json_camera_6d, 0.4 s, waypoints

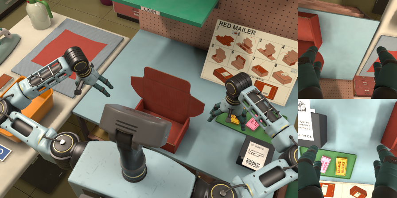R 311 84 1218, 3 61 80, -94 -25 23, 112, tips 19 -66 131, 19 66 131, -19 66 131, -19 -66 131. L -222 -51 1260, 12 39 91, -94 -25 24, 112, tips 19 66 131, 19 -67 131, -19 -66 131, -19 66 131. Base. Camera 2011, -3 -61 -79
{"right": {"position": [0.311, 0.084, 1.218], "rotation": [-0.340, 0.755, -0.560, -0.940, -0.251, 0.231], "gripper": 0.112, "thumb": [0.019, -0.066, 0.131], "index": [0.019, 0.066, 0.131], "middle": [-0.019, 0.066, 0.131], "ring": [-0.019, -0.066, 0.131]}, "left": {"position": [-0.222, -0.051, 1.260], "rotation": [-0.323, 0.885, -0.335, -0.938, -0.253, 0.235], "gripper": 0.112, "thumb": [0.019, 0.066, 0.131], "index": [0.019, -0.067, 0.131], "middle": [-0.019, -0.066, 0.131], "ring": [-0.019, 0.066, 0.131]}, "base": [0.000, 0.000, 0.000]}

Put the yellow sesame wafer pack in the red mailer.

{"right": {"position": [0.313, 0.084, 1.218], "rotation": [-0.340, 0.753, -0.563, -0.940, -0.254, 0.228], "gripper": 0.112, "thumb": [0.019, -0.066, 0.131], "index": [0.019, 0.066, 0.131], "middle": [-0.019, 0.066, 0.131], "ring": [-0.019, -0.066, 0.131]}, "left": {"position": [-0.220, -0.051, 1.259], "rotation": [-0.324, 0.884, -0.337, -0.939, -0.256, 0.232], "gripper": 0.112, "thumb": [0.019, 0.066, 0.131], "index": [0.019, -0.066, 0.131], "middle": [-0.019, -0.066, 0.131], "ring": [-0.019, 0.066, 0.131]}, "base": [0.050, -0.063, 0.068]}
